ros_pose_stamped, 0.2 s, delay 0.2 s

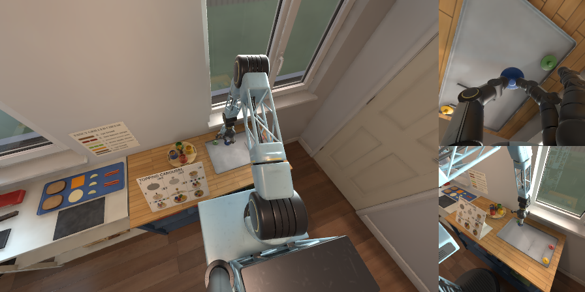R 716 -57 142, 0 0 -100, 82 57 0, 13, tips 0 -19 176, 30 98 175, 0 18 178, -30 97 175. Base. Camera 9 186 1167, 54 -13 -83, -24 -97 0
pose: {position: {x: 0.7159, y: -0.0565, z: 0.1419}, orientation: {x: 0.466, y: 0.885, z: 0.000, w: 0.001}}
gripper: {position: 0.0129}
thumb: {thumb_x: 0.0000, thumb_y: -0.0187, thumb_z: 0.1759}
index: {index_x: 0.0303, index_y: 0.0976, index_z: 0.1747}
middle: {middle_x: 0.0000, middle_y: 0.0175, middle_z: 0.1777}
ring: {ring_x: -0.0303, ring_y: 0.0972, ring_z: 0.1749}
base: {forward: 0.0000, left: 0.0000, turn_left: 0.000}

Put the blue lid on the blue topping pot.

pose: {position: {x: 0.7215, y: 0.0438, z: 0.1660}, orientation: {x: 0.464, y: 0.886, z: -0.001, w: -0.001}}
gripper: {position: 0.0000}
thumb: {thumb_x: 0.0000, thumb_y: -0.0133, thumb_z: 0.1741}
index: {index_x: 0.0303, index_y: 0.0972, index_z: 0.1749}
middle: {middle_x: 0.0000, middle_y: 0.0094, middle_z: 0.1751}
ring: {ring_x: -0.0303, ring_y: 0.0968, ring_z: 0.1751}
base: {forward: 0.0001, left: 0.0000, turn_left: 0.000}
